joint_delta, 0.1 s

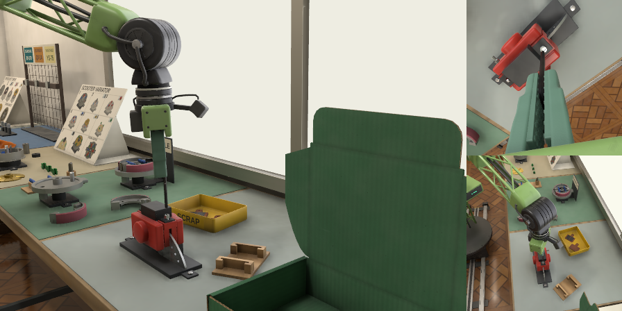R joints 6 45 67 1 67 155, 1023 -95 166, 2 1 -100, 33 -95 0, 4. Torso joints 538. Base. Camera 1285 -922 395, -15 97 -21, 99 15 -2

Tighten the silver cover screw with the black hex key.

R500499498500503496496 B500500500
